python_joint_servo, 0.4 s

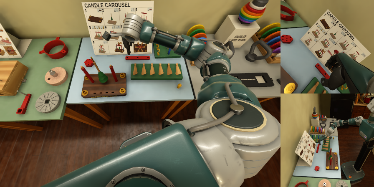R joints 56 46 -59 108 37 -82 60, 587 -156 981, 1 0 -100, 99 -13 1, 39, tips 15 20 124, 21 74 125, 4 74 125, -13 74 122, -27 77 109. Torso joints 748. Base. Camera 109 -28 1447, 38 -16 -91, -40 -92 0
arm.servo_j([0.985, 0.798, -1.034, 1.878, 0.641, -1.438, 1.041])
arm.gripper.move(0.039)
arm.move_thumb(0.015, 0.020, 0.124)
arm.move_index(0.021, 0.074, 0.125)
arm.move_middle(0.004, 0.074, 0.125)
arm.move_ring(-0.013, 0.074, 0.122)
arm.move_little(-0.027, 0.077, 0.109)
torso.move(0.748)
base.move(0.000, 0.000, 0.000)

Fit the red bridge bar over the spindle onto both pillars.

arm.servo_j([0.881, 0.786, -1.064, 1.592, 0.512, -1.212, 1.098])
arm.move_thumb(0.015, 0.019, 0.124)
arm.move_ring(-0.013, 0.073, 0.122)
